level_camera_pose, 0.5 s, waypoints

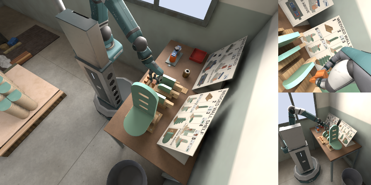R 79 683 460, -12 96 -27, 89 -2 -46, 7, tips 15 32 124, 16 63 125, 7 44 63. Base. Camera 900, -1 87 49, 100 2 0
R520671365488596473589498454007t500500500i500500500m500500500 B500500500

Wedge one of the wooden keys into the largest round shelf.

R525670363489596473589497455000t501512497i501489496
